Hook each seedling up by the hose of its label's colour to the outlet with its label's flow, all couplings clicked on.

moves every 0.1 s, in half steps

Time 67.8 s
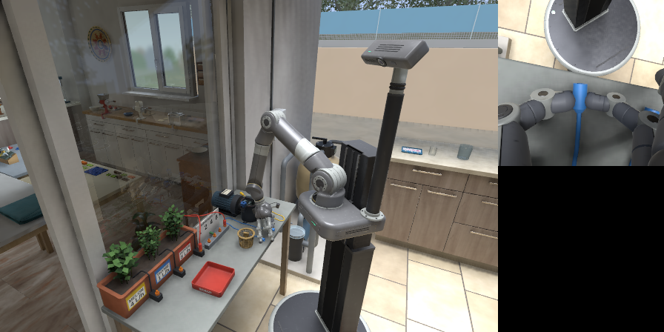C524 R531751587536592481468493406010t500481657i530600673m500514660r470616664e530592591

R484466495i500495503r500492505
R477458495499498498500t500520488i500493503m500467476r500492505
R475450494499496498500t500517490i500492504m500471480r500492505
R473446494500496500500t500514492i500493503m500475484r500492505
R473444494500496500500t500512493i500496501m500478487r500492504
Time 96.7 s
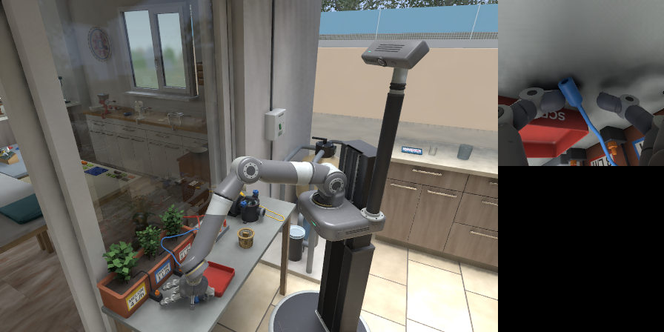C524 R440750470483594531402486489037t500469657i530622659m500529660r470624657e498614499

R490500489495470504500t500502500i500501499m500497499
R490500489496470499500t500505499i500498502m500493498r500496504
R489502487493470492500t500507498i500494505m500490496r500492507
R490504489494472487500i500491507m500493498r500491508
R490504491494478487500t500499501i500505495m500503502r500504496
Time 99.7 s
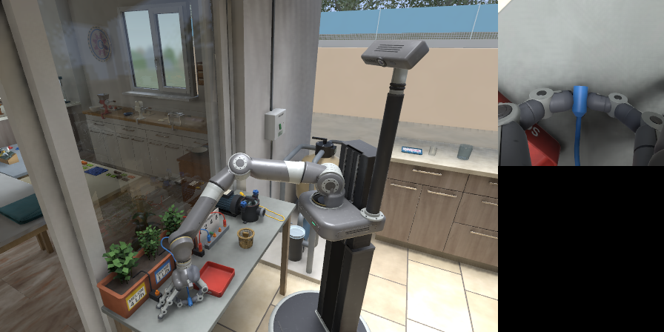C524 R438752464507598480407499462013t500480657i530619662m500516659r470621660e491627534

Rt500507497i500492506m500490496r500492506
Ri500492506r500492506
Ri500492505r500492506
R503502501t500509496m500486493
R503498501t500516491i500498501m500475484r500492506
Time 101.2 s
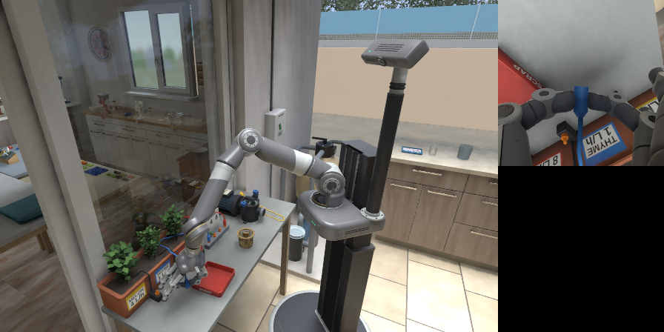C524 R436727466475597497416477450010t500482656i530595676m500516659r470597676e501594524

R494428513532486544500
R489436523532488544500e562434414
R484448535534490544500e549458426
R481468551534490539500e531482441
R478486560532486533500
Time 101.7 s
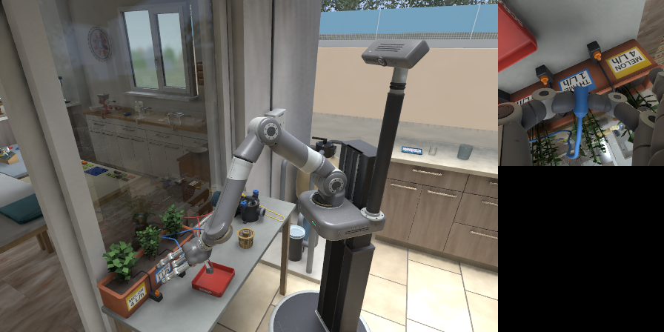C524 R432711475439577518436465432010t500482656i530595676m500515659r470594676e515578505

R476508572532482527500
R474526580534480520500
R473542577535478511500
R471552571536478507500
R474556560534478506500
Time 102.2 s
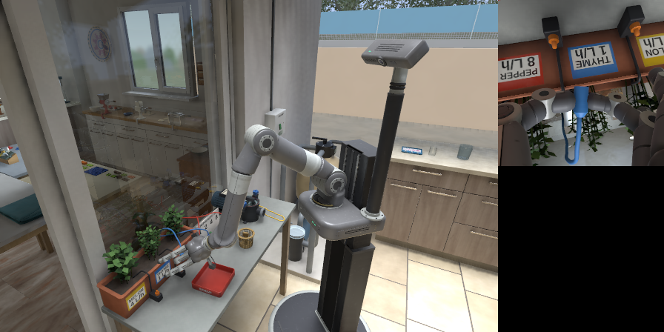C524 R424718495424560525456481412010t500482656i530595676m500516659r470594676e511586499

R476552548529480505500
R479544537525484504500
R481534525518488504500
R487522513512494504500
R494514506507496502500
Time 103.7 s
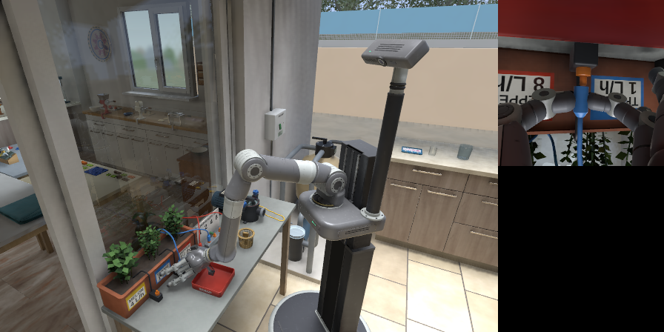C524 R418737505417549526470499405010t500482656i530595676m500516659r470594676e501608494

R502516499
R502524499
R502532499
R503540497
R505546496
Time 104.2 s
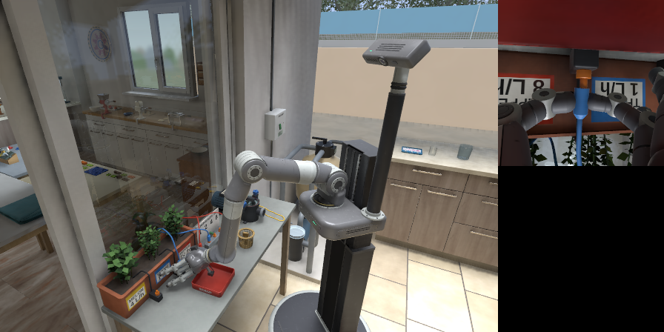C524 R418739505417549525470498405010t500483655i530595677m500516658r470594676e501610494

hold
R503520501t500522488m500463475
hold
hold
R501514502
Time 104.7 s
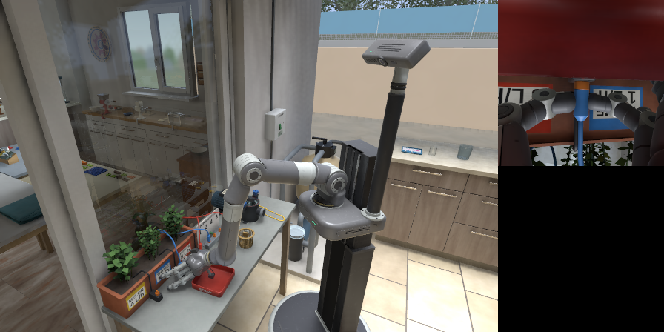C524 R418741505417549525470498405010t500483655i530595677m500516658r470594676e500612493

R501508502
R501504502
R501500502
R499498503
R499498503t500523486m500463472
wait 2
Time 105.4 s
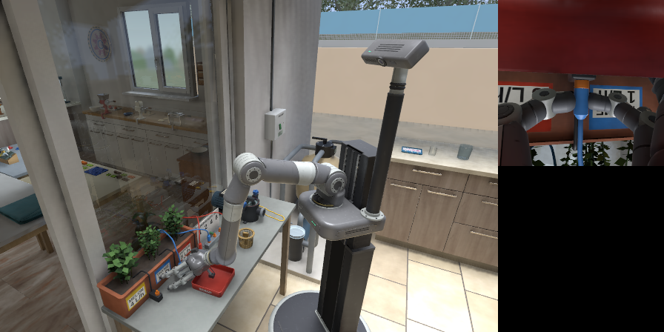C524 R418741505417550525470499405010t500482656i530595677m500516659r470594676e501611493

Rt500512493m500478488
Rt500499500m500499500
Rt500499500m500500501
Rt500498500m500501500
Rt500497500m500502500
Rt500495500i500509496m500504499r500509496
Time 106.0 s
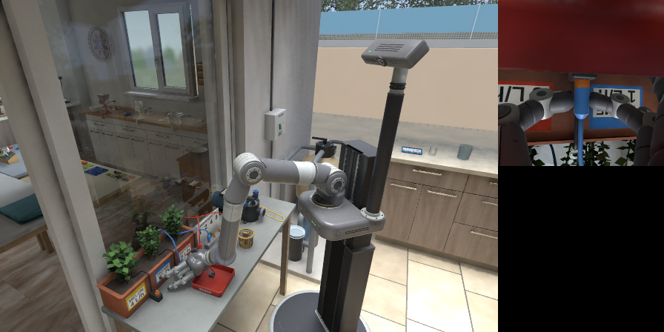C524 R418741505417549525470499405017t500479656i530595676m500519660r470595676e501611493

Rt500495501i500517491m500504500r500517491
Rt500497501i500521487m500504500r500517490
Rt500499501i500518487m500501500r500516489
Ri500512491r500514490
R502498499t500498501i500508493m500501501r500510492
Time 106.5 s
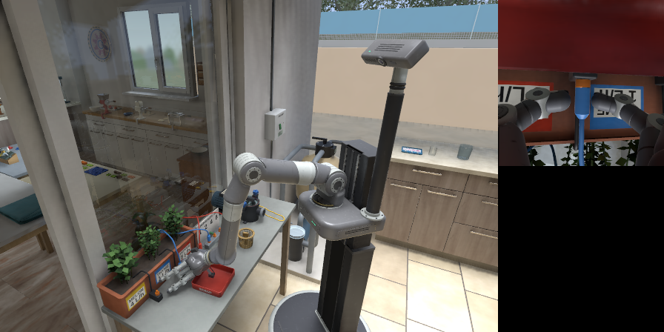C524 R418741505417550525470499405024t500475657i530622660m500523660r470621660e501611493

R508496497r500506495
R515488495i500502498m500501500
R527478491i500503497
R537464485i500503497r500505496
R547448478i500505496
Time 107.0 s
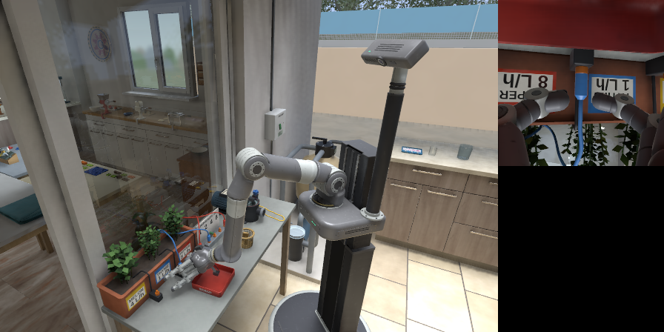C524 R425734502417550525470499404027t500474658i530619662m500524660r470623658e503605492

R552432478503500497500i500503497r500503497
R555420488509498495500
R558416504517494488500i500505496
R560416522525488481500i500505496
R557420544532484476500
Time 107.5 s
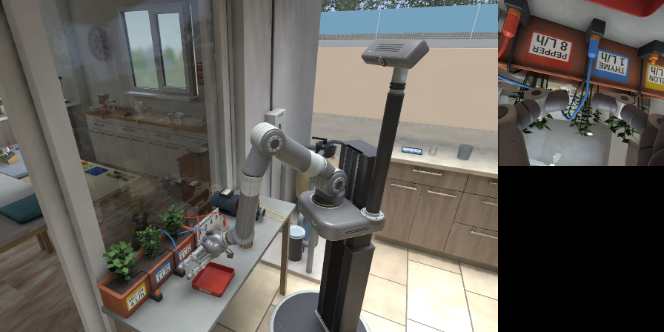C524 R441712503421555527479516404027t500474658i530623659m500524660r470625657e518581492

R553426562538482470500i500503497
R549438576537480464500
R548454587531482462500
R550468599525484462500
R550480605520484459500
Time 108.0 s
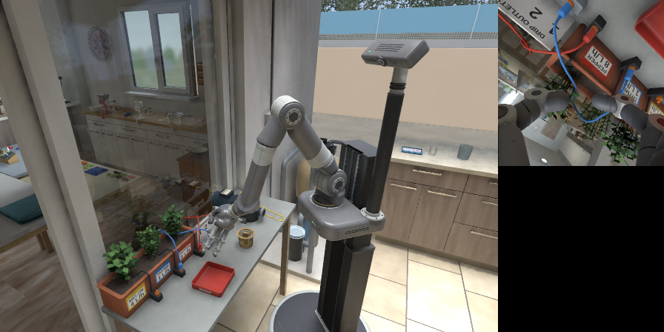C524 R456699527436570531507546412027t500474658i530624657m500524660r470625657e536560504

R547488609518486458500
R539490609516486461500e531480517
R530492595514486466500
R519496568509490476500
R511498545505494484500
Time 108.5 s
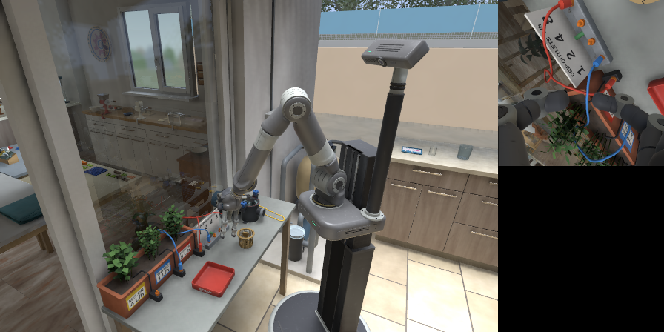C524 R465697551455583533532550420027t500473658i530624657m500524660r470625657e543555510

R510500537506496485500
R511500532504496488500
R509498533504496488500
R508498535504496488500e486538416
R508494544506492485500e480536441
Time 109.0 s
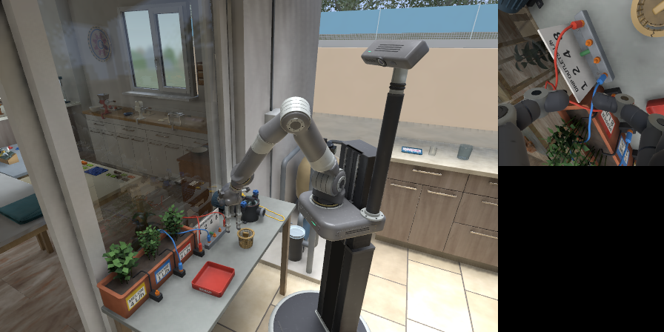C524 R467696560463586534543549424027t500474658i530625657m500524660r470625657e541561495

R523492581508488474500
R533492609508482468500
R534492619508480468500
R535492621507480472500
R534492619508482478500
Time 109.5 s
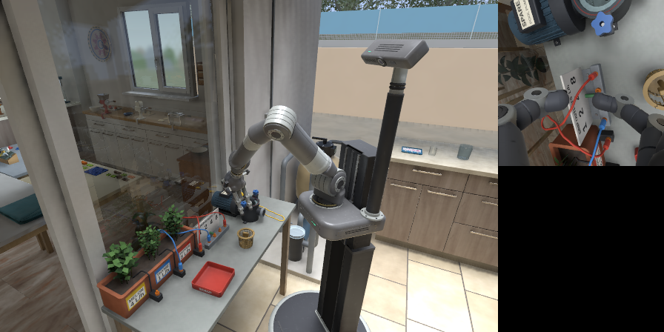C524 R476694590481591536568539437027t500473658i530625657m500524660r470625657e529568497

R530490619507482483500
R526490622505480484500
R523492623504480482500
R521492624505480484500
R519492620503480484500
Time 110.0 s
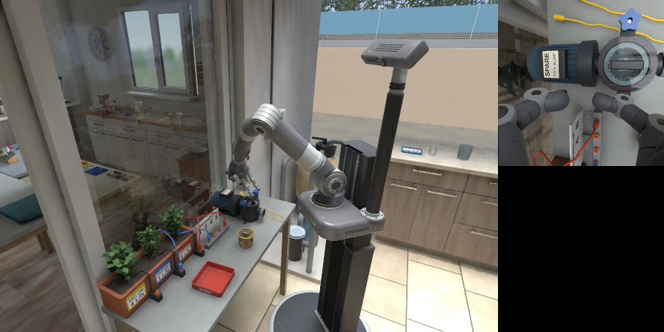C524 R483692624490592537584528453027t500473658i530625657m500524660r470625657e518571519

R523490623503480484500
R521496619503480484500
R519508612504478486500e486526589
R512522599506474487500e493526587
R510540585508472491500e496528582
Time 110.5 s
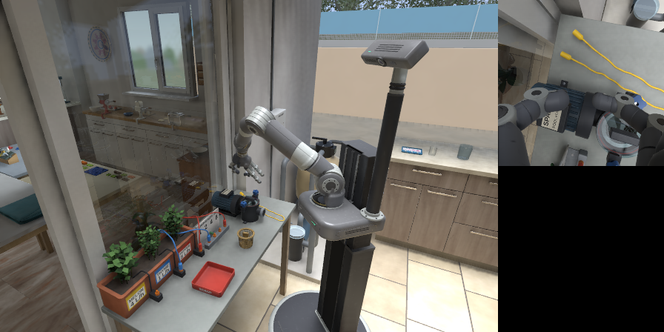C524 R488695655495592538595515475027t500473658i530625657m500524660r470625657e513579544

R505558572506468494500
R501570565506466494500
R500574563508466493500
R501576561509466495500
R501576561509466495500
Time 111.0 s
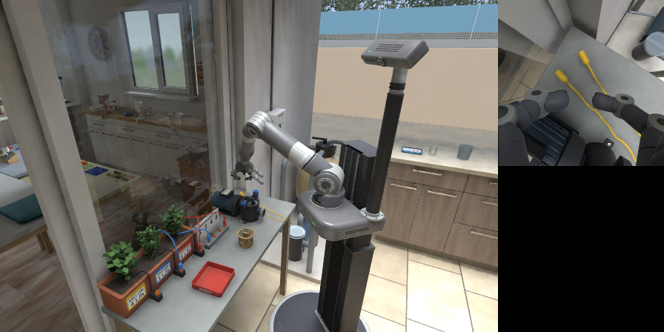C524 R489715674489591541599508507027t500473658i530625657m500524660r470625657e513590567

R501574561511466494500
R500572557511466494500
R503564547509470495500
R508550537507478496500
R506532523506486498500
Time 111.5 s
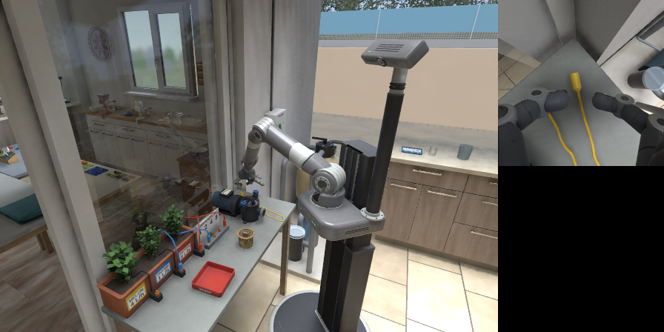C524 R491732688484589544594501534027t500473658i530625657m500524660r470625657e520602587

R499518511504492499500
R499508503502496499500
hold
hold
hold
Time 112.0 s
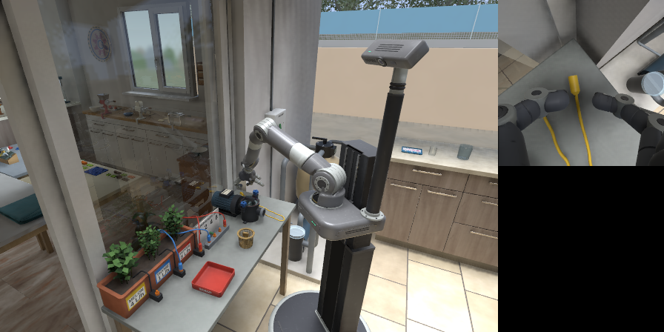C524 R490733689483588544593500537027t500473658i530625657m500524660r470625657e521603590

R498512501500494500500
R495526504498486501500
R492542507497476499500
R488552508497470499500
R490556508498476501500
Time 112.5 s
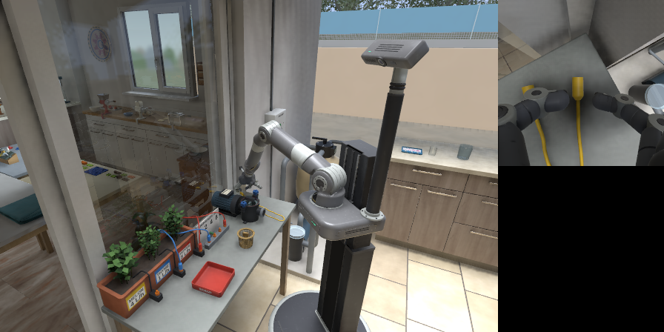C524 R488744690476589539585500553027t500473658i530625657m500524660r470625657e527609598

R492550509499486503500
R494540506
R495530504
R497520503
R501512502
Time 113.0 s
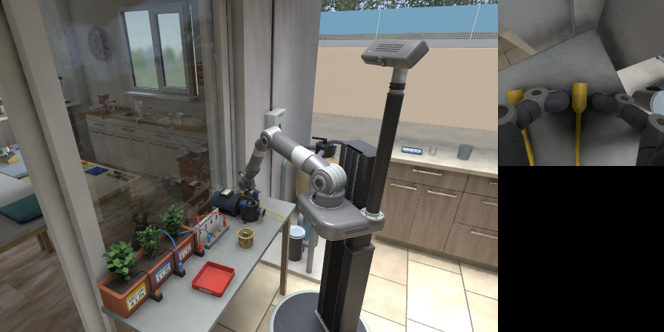C524 R487752692474589537582501557027t500474658i530625657m500524660r470625657e530618604

hold
hold
Rt500504501m500497501
Rm500496501
Rt500504500m500496500
Rt500503500m500495500
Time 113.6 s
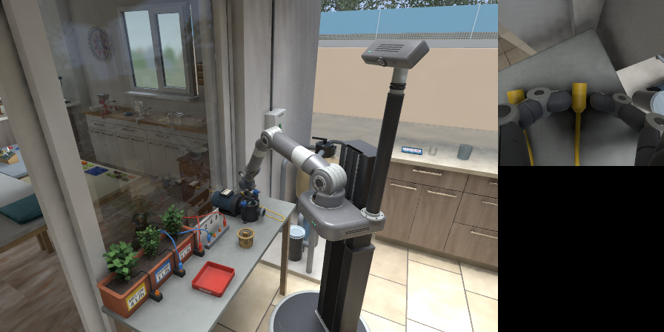C524 R487752692473589537582501557020t500477658i530625657m500520660r470625657e531618604

Rt500503500m500495500
hold
Rt500503501m500496501
Rt500499500i500499501m500498499r500499501
Rt500502499i500494505m500494497r500494505
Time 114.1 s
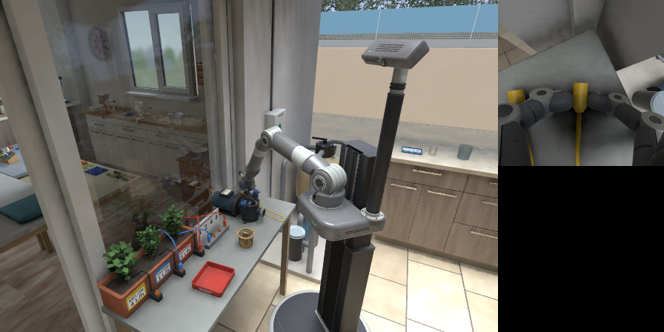C524 R487752692473589537582501557014t500479658i530624657m500516660r470625657e531618604

Rt500505497i500493506m500490494r500493506
Ri500492506r500492506
Rt500506498i500492506m500490496r500492506
R502504499t500506498i500492506m500490496r500492506
Ri500492505r500492505
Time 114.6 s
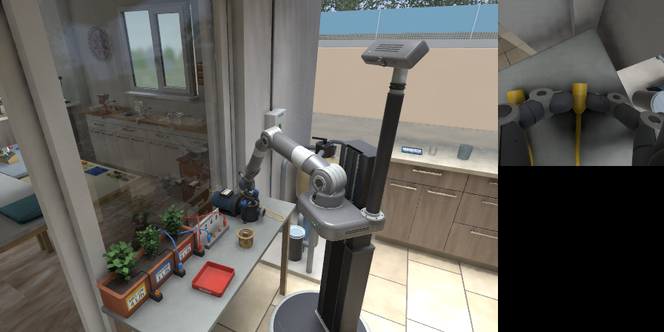C524 R487752692473589537582501557012t500480656i530613666m500515659r470613666e531618604

Ri500492505r500492505
Rt500509497i500492505m500486493r500492505
R504500499t500516492i500493504m500475484r500493504
R506496498t500524486i500494503m500465473r500493504
R507486496t500522486i500494503m500466474r500493503
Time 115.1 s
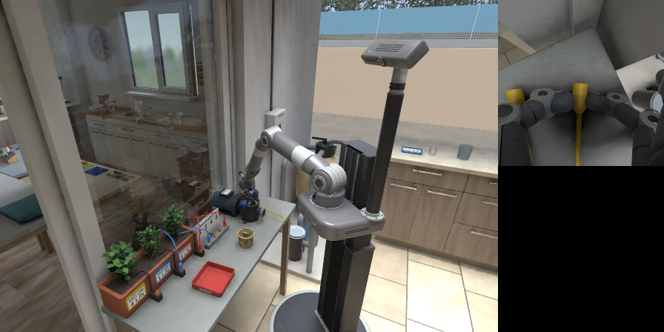C524 R487752692474589537582501557010t500481657i530601673m500514659r470602673e531617604

R510474492502498499500t500520488i500492504m500469478r500491504
R514456491499498498500t500516491i500491504m500473482r500491504
R520444491497500497500t500513493i500491504m500477486r500491504
R524426490497502497500t500512494i500495502m500479488r500495502
R528410490499504498500i500499500r500499500
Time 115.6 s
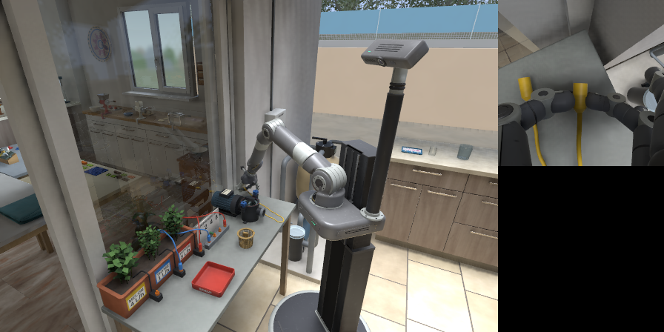C524 R492739689475590537582500557010t500481657i530590678m500515659r470589678e532605600

R528394490500506500500t500515492i500503499m500475484r500503499e513416462
R531384492498508501500t500517490i500504498m500472481r500504498e515416457
R532374495499510503500t500520488m500469477r500504499
R535368497499512504500t500522486i500502499m500466474
R535364497500514506500t500524484m500463470
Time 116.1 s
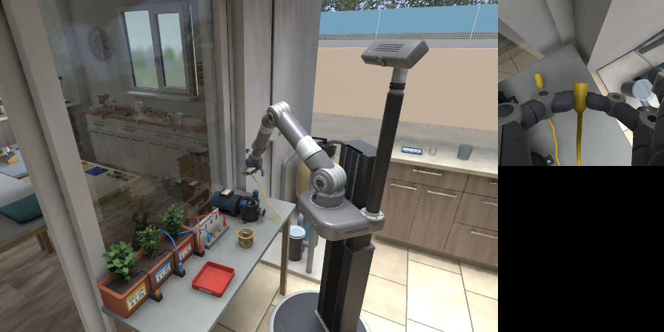C524 R501707687476589539587502550010t500481657i530593677m500515659r470594677e538581588

R535362497501514508500
R535360497502514512500
R533360497503516514500
R531360498501516515500
R528358497501516516500
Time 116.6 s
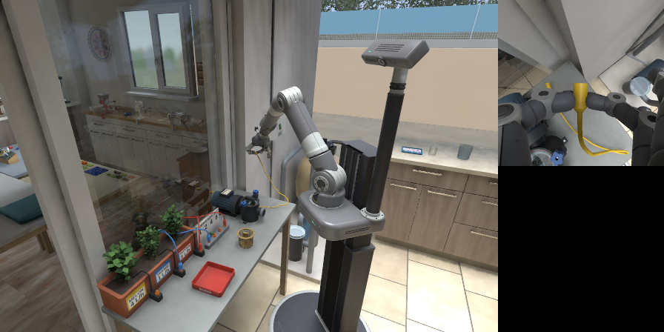C524 R510668687472585545592511537010t500482657i530594676m500515660r470594677e548562571

R528358497502516518500
R528356497503516520500e559456449
R527356497503514522500
R525358498504514524500
R520358497505512526500
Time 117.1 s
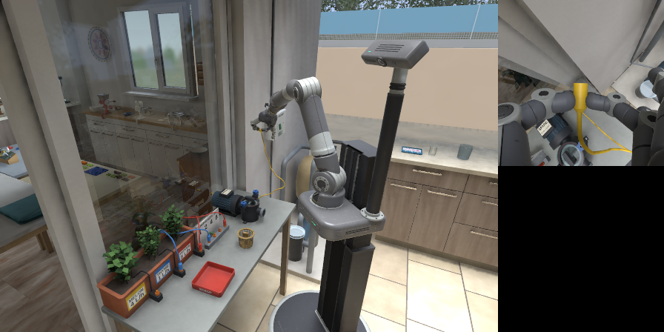C524 R517629686462576553593529524010t500482657i530594676m500515660r470594677e563550556

R520358495505512526500
R519358494505512526500
R516360492505510526500
R515360493505508526500
R512360492505508528500
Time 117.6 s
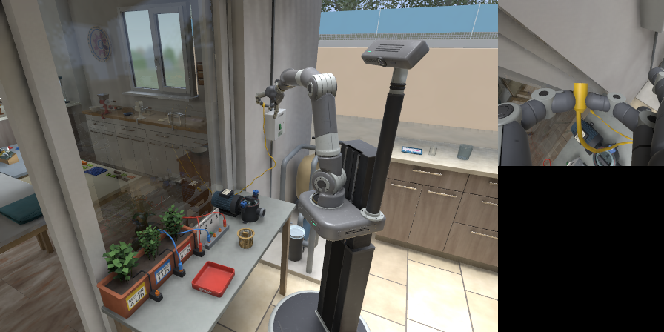C524 R522589684451563560585551516010t500482657i530594676m500515660r470594677e575545546

R511360490507508527500
R509358489508506529500
R506358487508506529500
R506360487508506529500
R505358484508504529500
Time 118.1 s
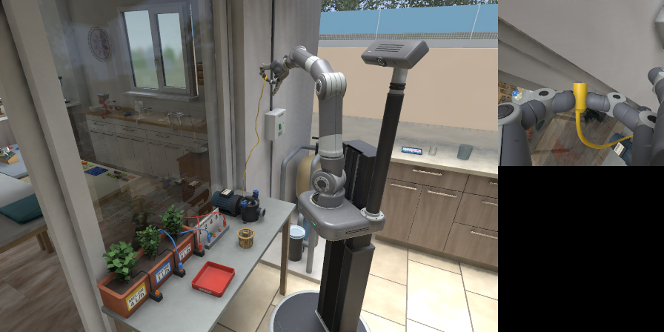C524 R524549681441544568569571515010t500482657i530594676m500515660r470594677e582544540

R504360480510502528500
R503362478510502528500
R502368476509500527500
R502382476510500524500
R501398477510500522500
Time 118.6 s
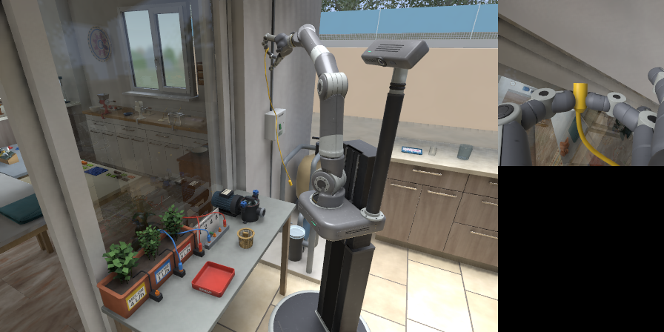C524 R525512675433523571550584520010t500482657i530594676m500515660r470594677e583543540

R500418481506500517500
R499440485504498513500
R497462491501498508500
R497478492499498504500
R499490496
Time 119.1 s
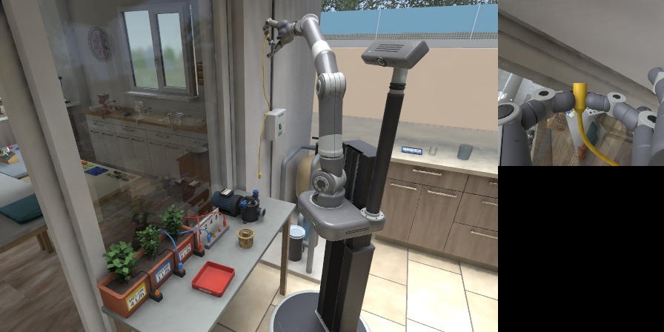C524 R524497671431514571540589522010t500482657i530594676m500515660r470594677e582544541

hold
R500500500
hold
hold
hold
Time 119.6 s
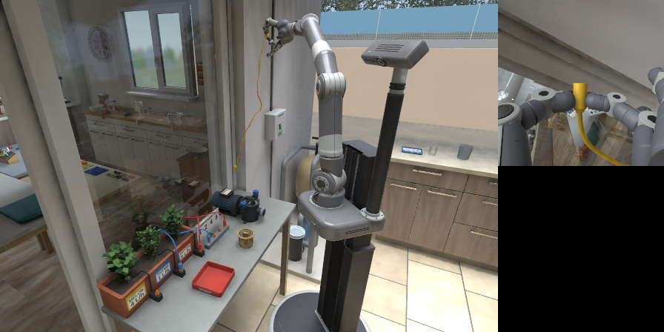C524 R524496671431513571540589523010t500482657i530594676m500515660r470594677e582544541

hold
hold
hold
hold
hold
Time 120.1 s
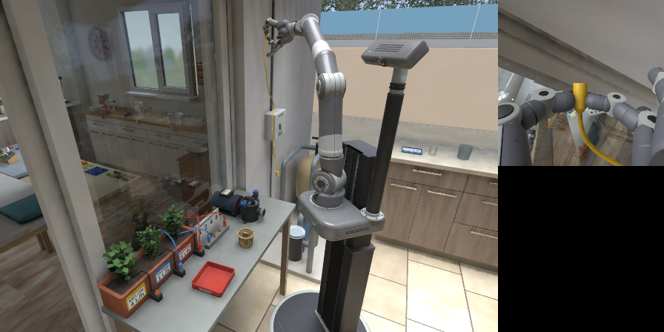C524 R524496671431513571540589523010t500482657i530594676m500515660r470594677e582544541

hold
hold
hold
hold
hold
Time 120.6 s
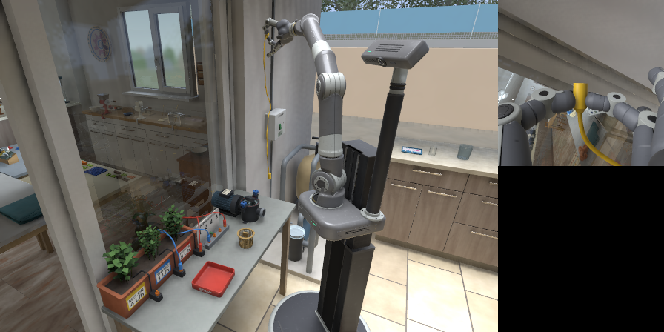C524 R524497671431513571540589523010t500482657i530594676m500515660r470594677e582544541

hold
hold
hold
hold
hold
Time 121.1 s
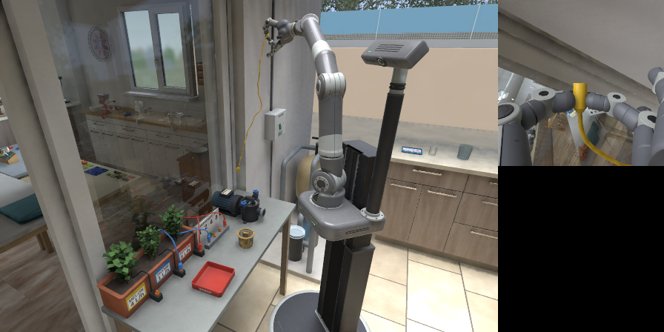C524 R524497671431513571540589523010t500482657i530594676m500515660r470594677e582544541

hold
hold
hold
hold
hold
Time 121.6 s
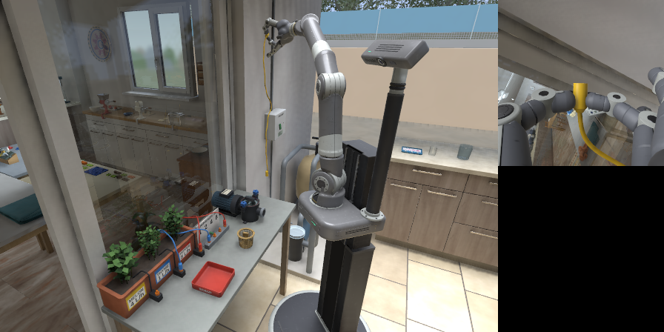C524 R524497671431513571540589523010t500482657i530594676m500515660r470594677e582544541

hold
hold
hold
hold
hold
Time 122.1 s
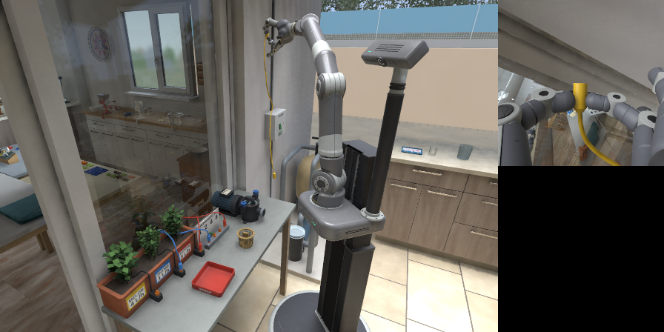C524 R524497671431513571540589523010t500482657i530594676m500515660r470594677e582544541

hold
hold
hold
hold
hold
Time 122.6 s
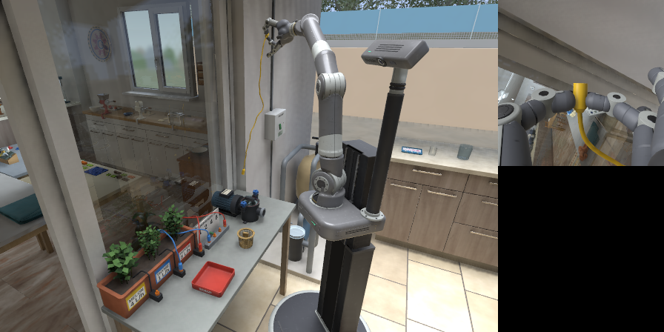C524 R524497671431513571540589523010t500482657i530594676m500515660r470594677e582544541

hold
hold
hold
hold
hold
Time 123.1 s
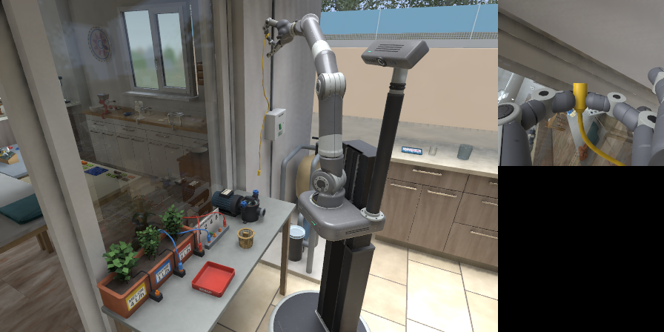C524 R524497671431513571540589523010t500482657i530594676m500515660r470594677e582544541

hold
hold
hold
hold
hold
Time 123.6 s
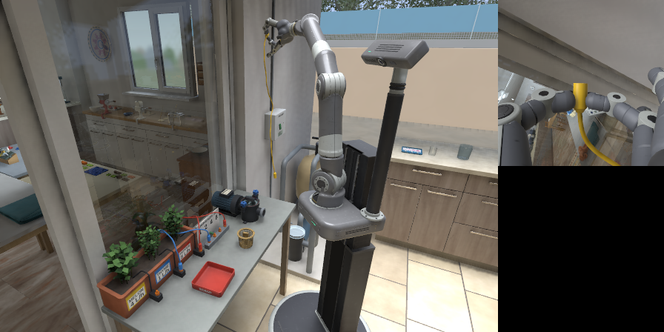C524 R524497671431513571540589523010t500482657i530594676m500515660r470594677e582544541

hold
Rt500523485m500462469
hold
hold
hold
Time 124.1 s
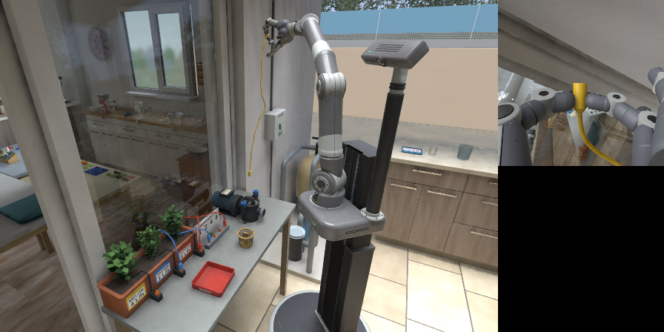C524 R524497671431513571540589523010t500482657i530594676m500515660r470594677e582544541

hold
hold
hold
hold
hold
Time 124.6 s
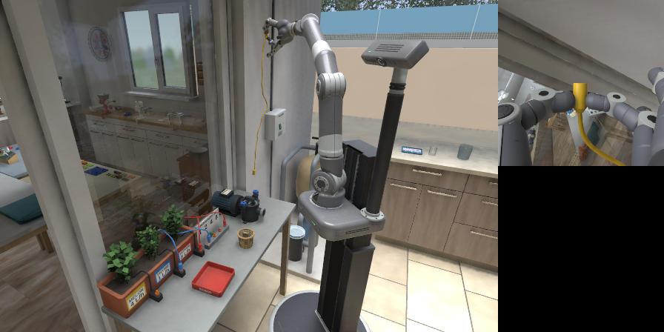C524 R524497671431513571540589523010t500482657i530594676m500515660r470594677e582544541

hold
hold
hold
hold
hold
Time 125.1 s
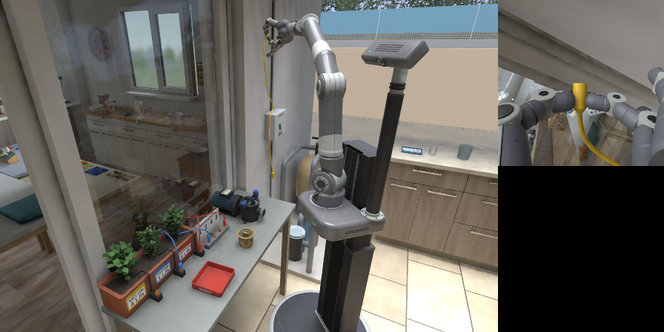C524 R524497671431513571540589523010t500482657i530594676m500515660r470594677e582544541

hold
hold
hold
hold
hold
